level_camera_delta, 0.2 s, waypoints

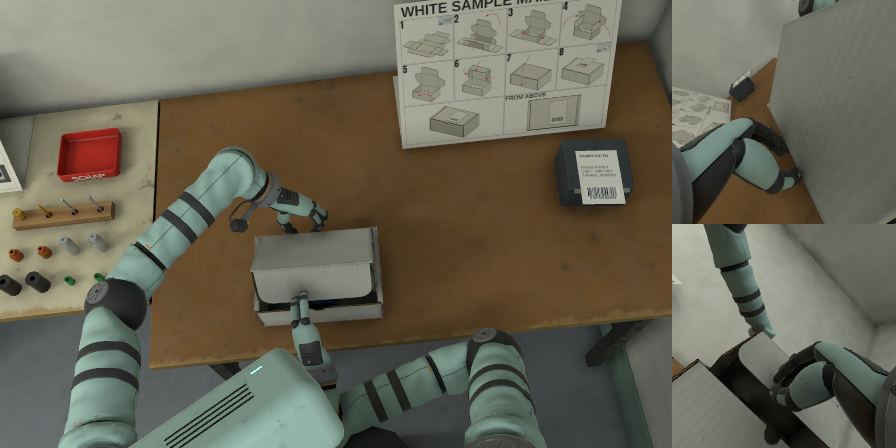R -156 1067 360, -13 41 90, -6 -91 40, 6, tips 13 32 103, 18 48 103, 4 53 105. L -164 1110 521, -2 99 -16, -99 -3 -9, 25, tips 13 -25 103, 17 -60 105, 4 -66 104. Base. Camera 1189, -8 90 43, 100 9 0

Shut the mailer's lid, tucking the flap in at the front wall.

R500509512485500498503t500498501i499505502m500499500 L500498500500500500516t500512502i501493501m500497501 B500500500
